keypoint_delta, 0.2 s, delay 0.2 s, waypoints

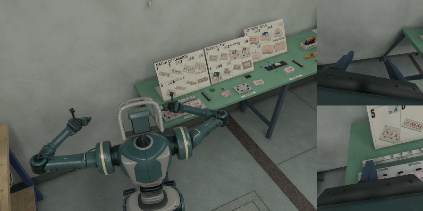R -21 1357 1451, -33 58 74, 92 0 40, 0. L -581 1271 1253, -4 56 83, 100 0 5, 92. Base. Camera 2242, -4 68 73, 100 6 0

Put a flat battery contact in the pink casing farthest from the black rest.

R550500455496500498504500502 L501500499499500501499500499 B500499500
